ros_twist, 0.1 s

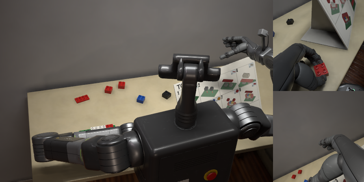R 370 -336 383, 51 74 -43, 82 -57 -1, 96, tips 15 -12 123, 21 106 124, 4 106 125, -13 107 122, -28 104 102. L 244 -43 19, -29 -35 -89, -78 63 0, 26, tips 15 -25 124, 23 -66 125, 6 -66 125, -10 -40 64, -21 -39 58. Base. Camera -701 433 1297, 69 -26 -67, -33 -94 3

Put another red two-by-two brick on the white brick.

right_twist: {linear: {x: 0.000, y: 0.000, z: 0.000}, angular: {x: 0.00, y: 0.00, z: 0.00}}
right_gripper: {position: 0.096}
right_thumb: {thumb_x: 0.000, thumb_y: 0.000, thumb_z: 0.000}
right_index: {index_x: 0.000, index_y: 0.000, index_z: 0.000}
right_middle: {middle_x: 0.000, middle_y: 0.000, middle_z: 0.000}
right_ring: {ring_x: 0.000, ring_y: 0.000, ring_z: 0.000}
right_little: {little_x: 0.000, little_y: 0.000, little_z: 0.000}
left_twist: {linear: {x: 0.000, y: 0.000, z: 0.000}, angular: {x: 0.00, y: 0.00, z: 0.00}}
left_gripper: {position: 0.011}
left_thumb: {thumb_x: -0.010, thumb_y: 0.078, thumb_z: 0.056}
left_index: {index_x: 0.007, index_y: -0.030, index_z: 0.020}
left_middle: {middle_x: -0.001, middle_y: -0.029, middle_z: 0.028}
left_ring: {ring_x: 0.000, ring_y: 0.000, ring_z: -0.017}
left_little: {little_x: 0.000, little_y: 0.000, little_z: 0.000}
cmd_vel: {linear: {x: 0.000, y: 0.000}, angular: {z: 0.00}}
